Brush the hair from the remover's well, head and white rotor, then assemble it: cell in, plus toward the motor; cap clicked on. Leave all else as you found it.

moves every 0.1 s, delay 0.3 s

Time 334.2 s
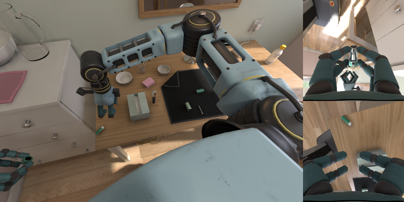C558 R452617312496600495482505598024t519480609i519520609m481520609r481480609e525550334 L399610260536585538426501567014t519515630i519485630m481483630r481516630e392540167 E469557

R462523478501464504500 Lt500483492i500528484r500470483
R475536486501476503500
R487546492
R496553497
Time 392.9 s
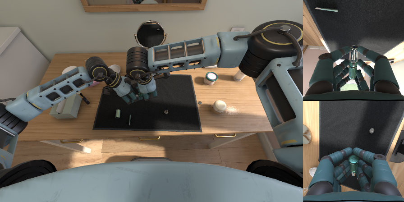C560 R500614329515596522520519404006t519487629i519510628m481518631r481482630e565543307 L484622327552585506488501599014t519516630i519486630m481483630r481516630e397579276 E500560

Rt500506498r500518493
Ri500495498
Rt500496502i500504502m500491497r500509497
Rt500493502i500510504m500497499r500503499
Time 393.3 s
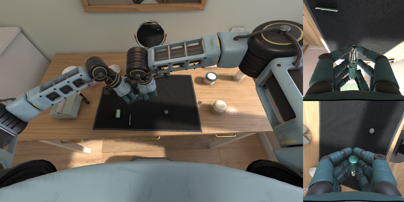C560 R500614329515596522520519404000t519491627i519505626m481517630r481483630e565543307 L484622328552585506488501599014t519516630i519486630m481483630r481516630e397579276 E500560

Rt500493502
Rt500501500i500499500m500489496r500511497
Rt500508497i500489495m500482493r500518493
Ri500488495m500481493r500518493
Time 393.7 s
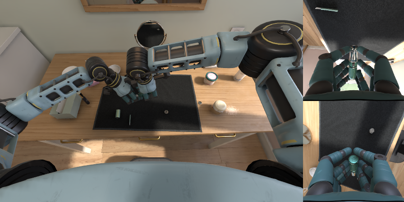C560 R500614329515596523520519404006t519487629i519510628m481518631r481482630e565543307 L484622327552585506488501599014t519516630i519486630m481483630r481516630e397579276 E500560

hold
Ri500496498
Rt500496502i500506503m500492498r500508498
Rt500493503i500510504m500497499r500503499
